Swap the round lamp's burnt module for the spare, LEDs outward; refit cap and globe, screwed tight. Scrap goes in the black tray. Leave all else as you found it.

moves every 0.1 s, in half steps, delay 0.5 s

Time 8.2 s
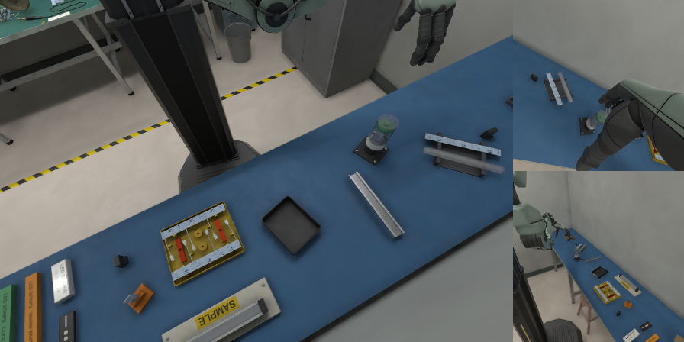C561 R587602392500600500523500403115t519487648i527625649m505626650r484626645e499582409

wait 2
Ri501500500m501500500r500488501
Ri502500500m502500500r500451492
Ri503500500m502500500r502429465
Rm502500500r503438437
Rr503470443
hold
Rr500500491
Ri500499500r500500498
R497506490501502502500t500504501i500494501m500496500
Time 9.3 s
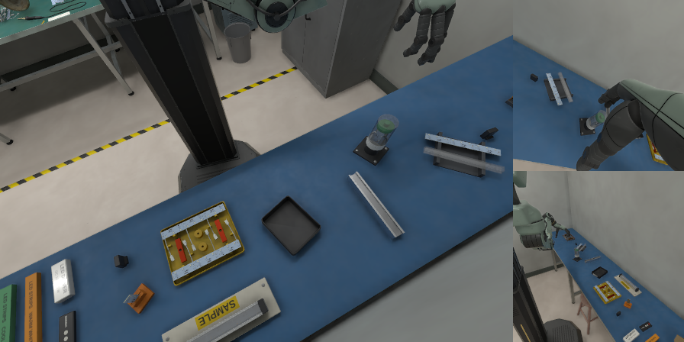C561 R587602392500600500523500403115t519487648i529625649m507626650r483578637e499582409

R491514471504502502500t500507501i500491501m500493500
R485528447505504503500t500510501i500489500m500490500
R481538427509508505500t500510500i500490500m500489500
R478546414511508507500i500496500m500490500
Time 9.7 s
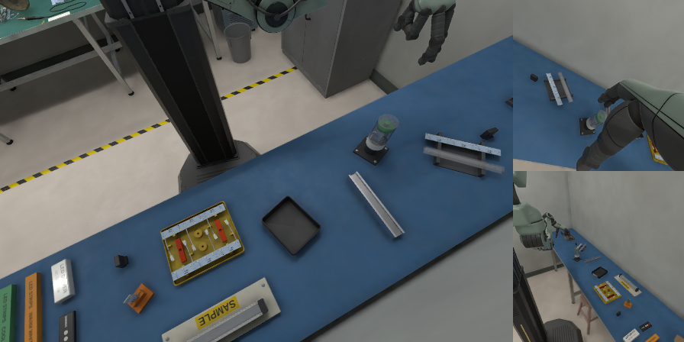C561 R587602392500600500523500403115t519487647i530625649m508626650r486548580e499582409

R476548408511508507500t500504500i501497500m500495500
R476548411511510507500t500502500i500499500m500499500
R476544418511508507500t500508501i500495500m500498500r500500498
R481536433509506505500t500502500i500499500r500501500
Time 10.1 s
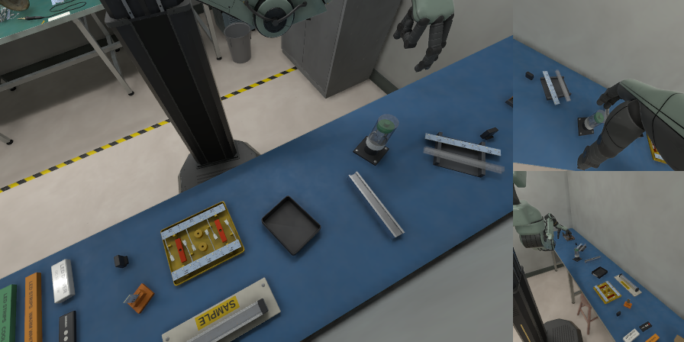C561 R585606386498600502521503402104t520494649i530615650m508619650r486548580e498585406

R486526452505506503500t500505500i500498500m500497500r500500499
R493514472t500498500i500501500m500499500r500500501
Ri500501500
R498500501500500500500m500501500
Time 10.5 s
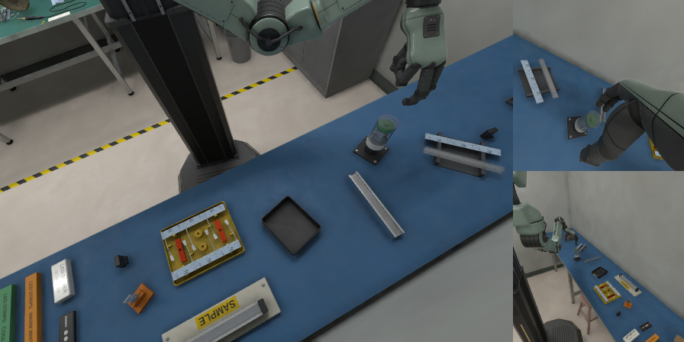C561 R580616367494599511513512402090t520501649i531609650m508610650r486548580e496588393

R498498501
hold
hold
R499512498500518500500
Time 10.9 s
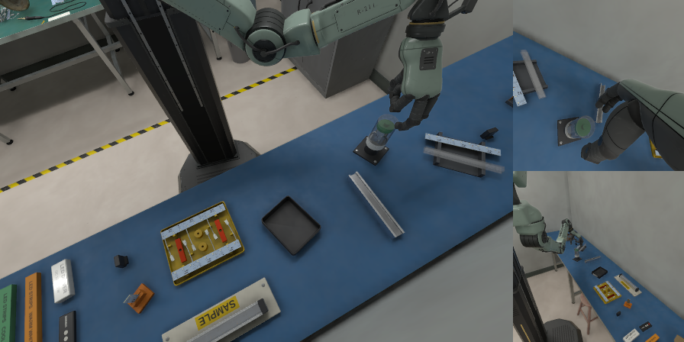C561 R577622356491598517509517402083t520506649i531607650m508608650r486548579e494589386

R499524498500538500500
R497532500500550500500
R497536497500558500500i500499500m500498500
R496540498500562500500t500503500i500496500m500495500
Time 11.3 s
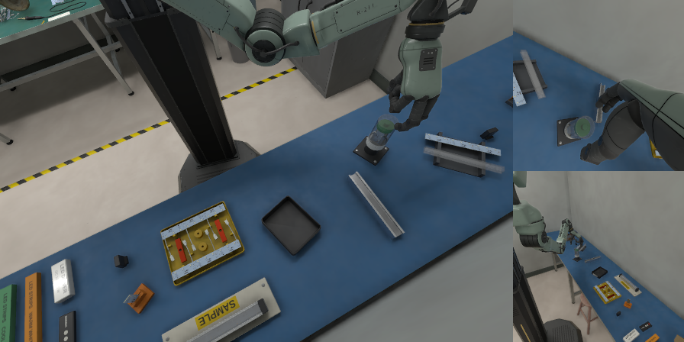C561 R576622356491598517509517402086t520503649i531608650m508609650r486548580e494590386

R496538498500562500500t500507500
R496534498500556500500t500508500i500496500m500495500
R497530500500550500500t500503500i500496500m500496500
R498528501500544500500t500502500i500496500
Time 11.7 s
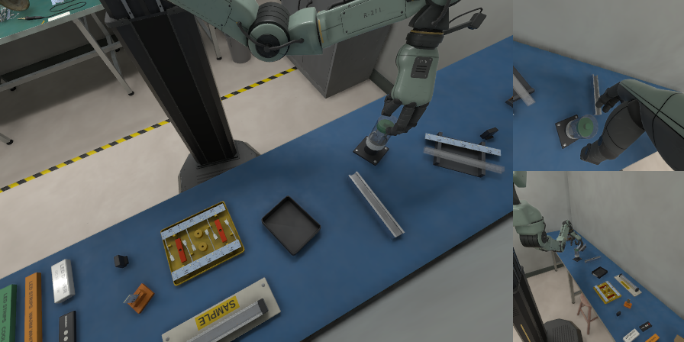C561 R576628355497598519480518404086t520503649i531608650m508609650r486548580e496586386

R500522500500536500500t500501500i500499500
R497516500500528500500t500498500
R497506500500516500500t500501500i500499500
Rt500505500i500497500m500497500r500500499
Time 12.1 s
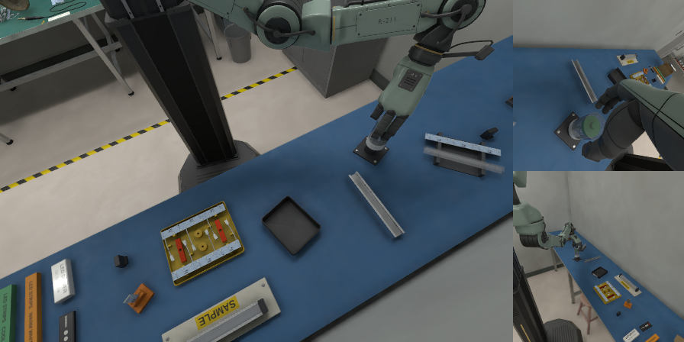C561 R576636355505598518440518422075t520510649i530604650m508603650r486548580e502577384

R500500500t500515499i500492500m500493499r500500497
Rt500499500i500499500m501500500r501500500
Rt500498500m500501500r500500501
R500498500t500493500i500504500m500504501
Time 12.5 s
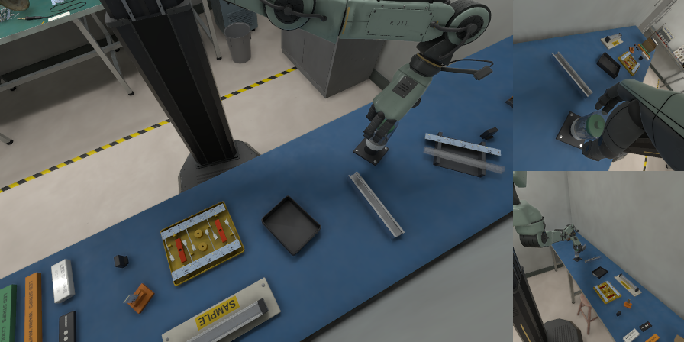C561 R576641355509598516422517440073t520510649i531602650m508601650r486548580e508565382

Rt500500499i500499500m500499500
Rt500504500i500495500m500495500
R503500500t500506500i500495500
Rt500505500i500495500m500495500
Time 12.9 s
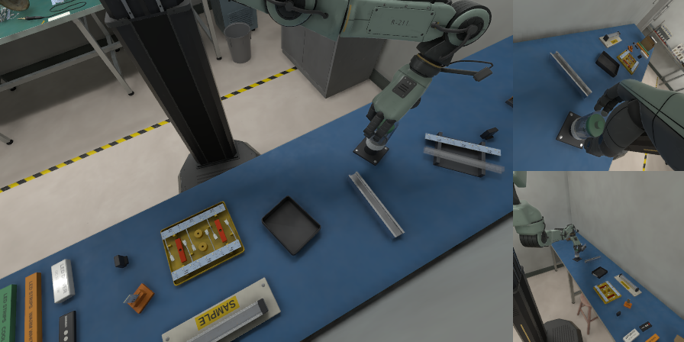C561 R576641355509598516421517441062t520516649i530597650m508598650r487548578e508563381

R501496502499498498500t500504500i500495500m500495500
R498500501t500504500i500495500m500495500
R500500500500500500500t500504500i500495500m500495500
Rt500504500i500495500m500495500
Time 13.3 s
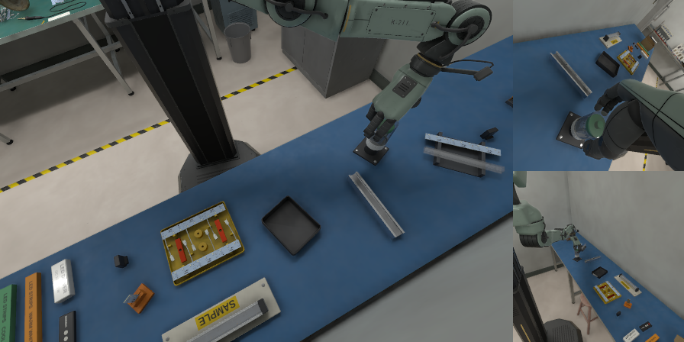C561 R576641355509598516421517441062t520515649i530596650m508597650r486548580e508563382

R500500500t500502500i500498500m500498500
Rt501512498i500494499m500494498r500500498
Rt501522496i499490498m500490497r500500496
R500500500500492500500t502526494i499488497m500488496
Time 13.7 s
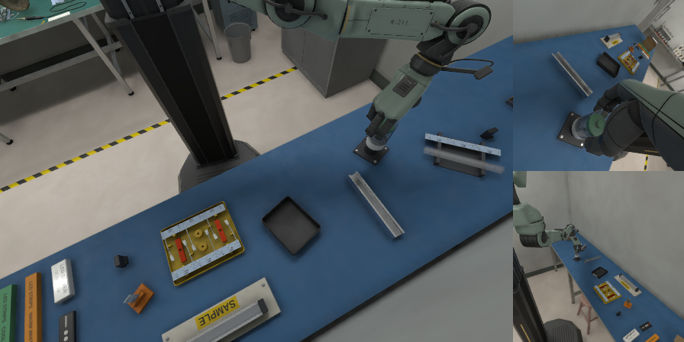C561 R576641355510598516422517440052t520520649i530591650m508591650r486548580e508564382

R502498499500480500500t502527494i499486497m500487496r500500496
R502498499500468500500r500500497
R503498497499456498500t499525494r500500497
R505498496499442498500r500501497
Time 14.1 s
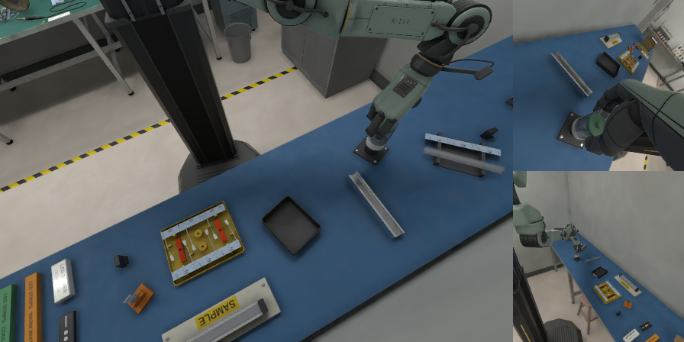C561 R576641355510598516422517440049t520521649i531589650m508589650r486548579e509563382

R505498496500432500500
R506498498500428500500t498526494r500501497
R504498499500426497500
R503498500500424497500r500501497
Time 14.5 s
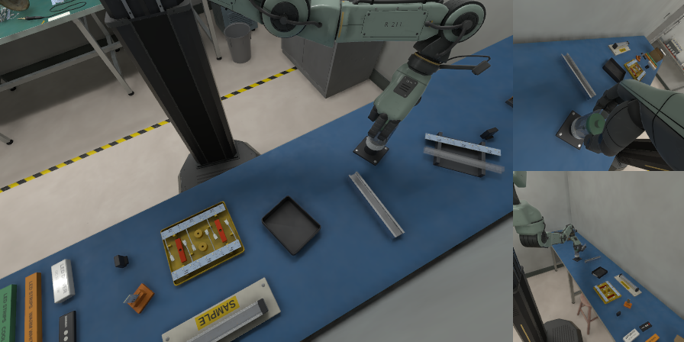C561 R576641355506598518434517427047t523523649i531589650m508588650r486548574e506570383

R503498500499422498500
R503498500500422500500
R503498500502424499500t503526494r500502499
R503498500502424499500
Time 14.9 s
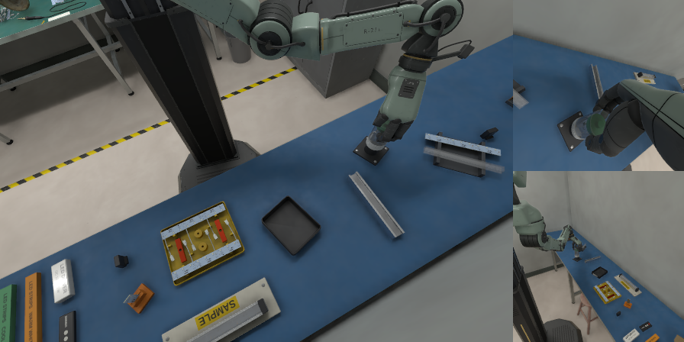C561 R576641355496598518478517404047t519522648i531588650m508589650r486550570e497585386

R503498500502424499500
R504498502502424499500
R504498502502422499500
R503498503503424500500
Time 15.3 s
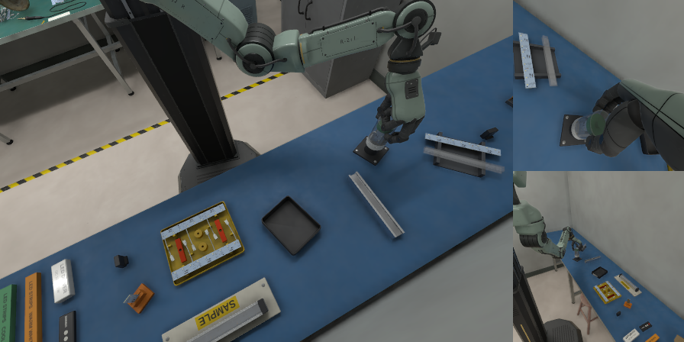C561 R577641355487598513536517408047t519522648i531588650m508589650r486550568e487597387

R503498503503426500500
R503498503502426499500
R501498504502426499500
R501498504501426502500
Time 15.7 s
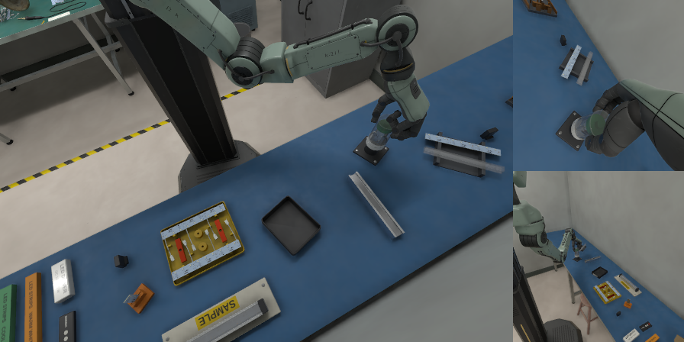C561 R577641356482598504581517444047t520522649i531588650m508588650r486552567e480604384

R503498503501424502500
R500498503503424500500
R500498503503424500500
R500498503501424502500
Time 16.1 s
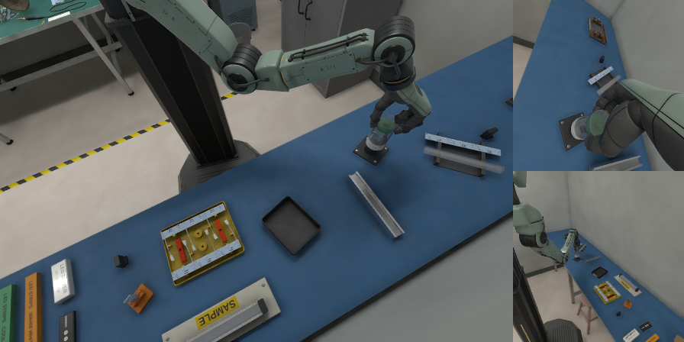C561 R577641356483598493599517497047t520522649i532588650m508588649r486552567e478605379

R500498503501422502500
R498498501503422503500
R498498501503424503500
R498498501501424502500
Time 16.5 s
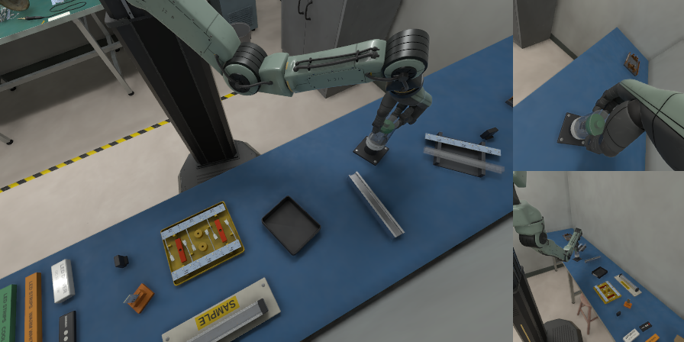C561 R577641356489598484584517551047t521522649i532588650m508588649r486552567e481601374

R496498501501428502500
R497498500501436502500
R498498501501442502500
R498498501500450503500t499514498i499493499m500494499
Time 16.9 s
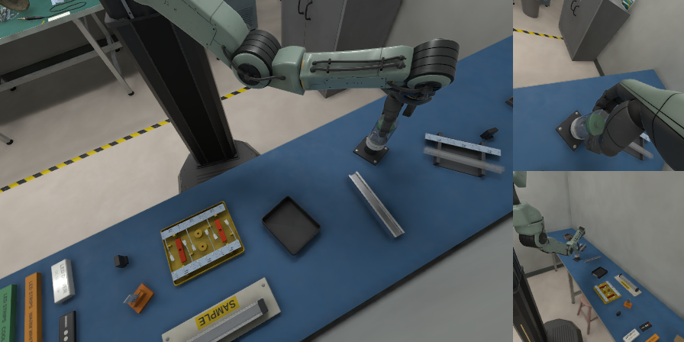C561 R577641356499598481541518589047t522522649i532588650m508588649r486552567e488591369

R500498500500462503500t499500500i500499500m500499500
R498498501500470500500t500499500i500501500m500501500
R498498501500482500500
Rt499499500
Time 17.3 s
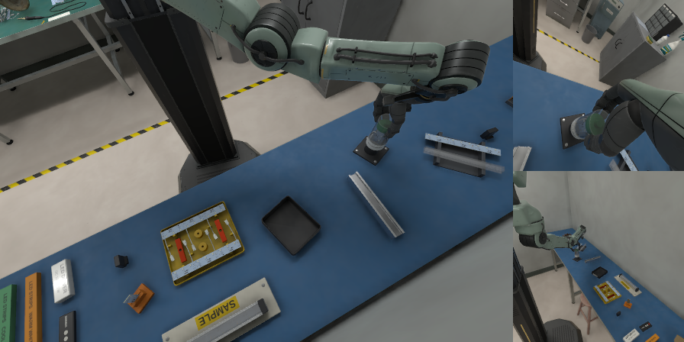C561 R576641356509598484491517598047t522522649i532588650m508588649r486552567e498577366

Rt499499500i499500500m500501500
Rt499495500i500504500m500505500r500500501
Rt498493500i499507500m500508500r500498505
Rt498496500i499507500m500506500r500499506
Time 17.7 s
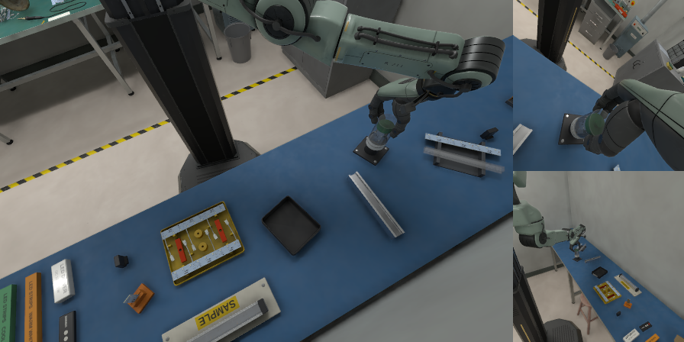C561 R576641356514598487465518592050t523520649i532590650m508589650r486552567e505562365

R497500500t498499500i499503500r500499506
R496500501r500499506
Ri500499500r500498505
Rr500498505
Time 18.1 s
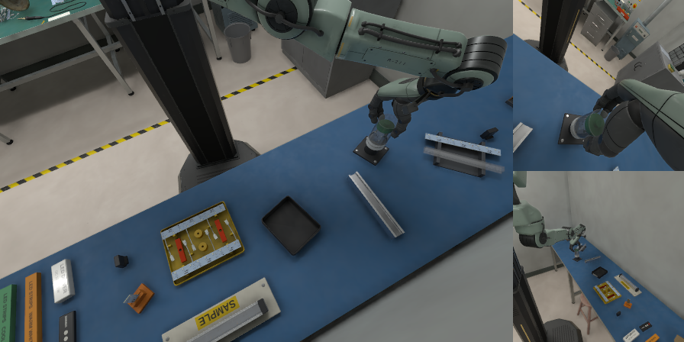C561 R576640356513598487464517592056t522518649i532593650m508593650r486552568e506559365

hold
R500500500
R500500500500508500500
R500500500500520500500
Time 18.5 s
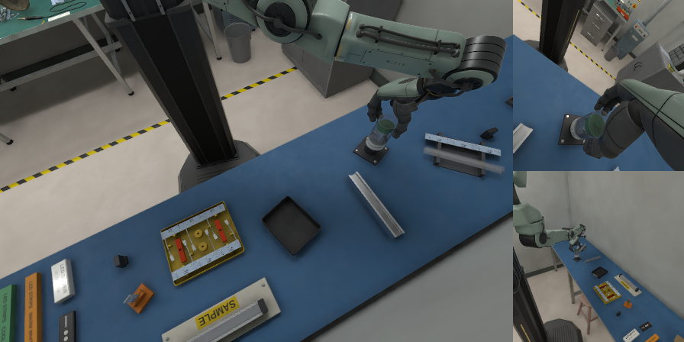C561 R576640356513598487464517592063t520515649i531597650m508597650r486550576e505561365

R500500500500528500500
R501498502500538500500
R501500502500552500500
R503502500500560500500
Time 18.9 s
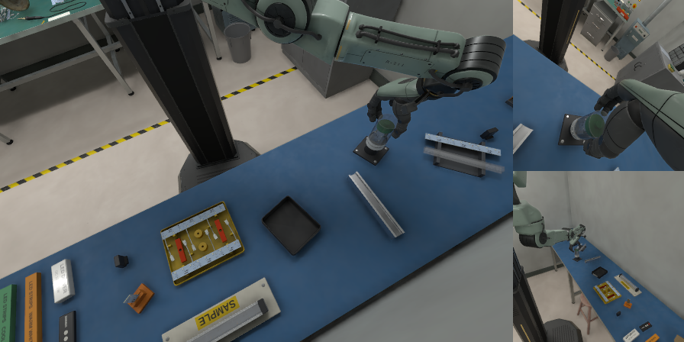C561 R576640356513598487465517592063t520515649i531597650m508597650r486548580e505562365

R503502500500564500500
R503500500500570500500
R503500500500574500500
R503500500500578500500
